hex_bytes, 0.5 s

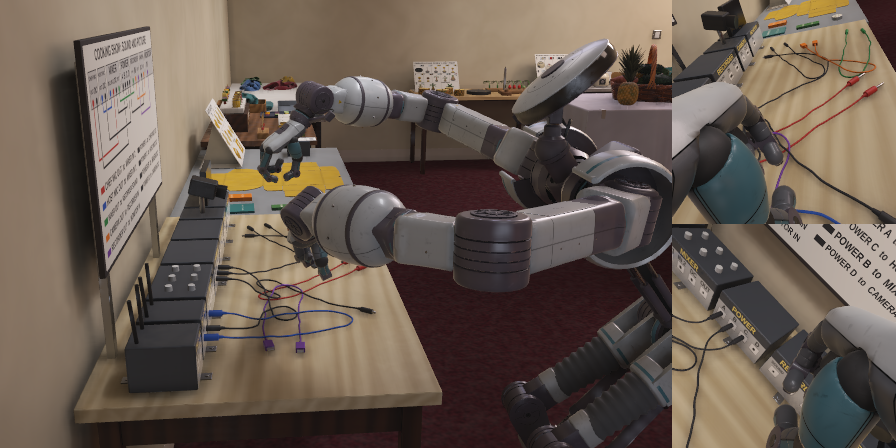R -154 473 1885, 0 100 0, -89 0 -45, 5, tips 24 40 133, 27 77 135, 9 54 92. L -42 592 1504, 23 94 23, 47 10 -88, 13, tips 24 -35 133, 26 -82 135, 9 -55 93. Base. Camera 702, 0 30 95, 100 0 0

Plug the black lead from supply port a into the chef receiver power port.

800800800800800800F3D80080080080080080080080080092D7C18C662E86BC18E3E800800800800800800800800800800800800
